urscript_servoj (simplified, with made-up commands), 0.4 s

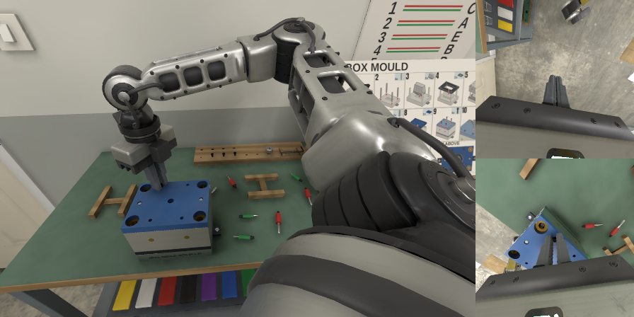R joints 116 51 -115 108 -76 81 43, 424 -227 139, 0 0 -100, 17 -99 0, 9. L joints 106 67 -81 124 108 -105 105, 336 259 222, 1 0 -100, -71 70 -1, 0. Torso joints 395. Base. Head -54 36. Camera 92 -71 444, 47 -65 -59, -81 -59 0
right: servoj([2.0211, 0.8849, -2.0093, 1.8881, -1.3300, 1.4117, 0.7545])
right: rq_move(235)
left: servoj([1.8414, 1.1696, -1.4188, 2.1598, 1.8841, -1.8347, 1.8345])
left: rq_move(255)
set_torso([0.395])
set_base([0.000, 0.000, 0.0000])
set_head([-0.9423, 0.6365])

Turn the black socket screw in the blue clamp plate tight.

right: servoj([2.0621, 0.8636, -2.0621, 1.8854, -1.3046, 1.3850, 1.5134])
right: rq_move(255)
left: servoj([1.8391, 1.1728, -1.4202, 2.1615, 1.8816, -1.8321, 1.8320])
left: rq_move(243)
set_torso([0.396])
set_base([0.000, 0.000, 0.0005])
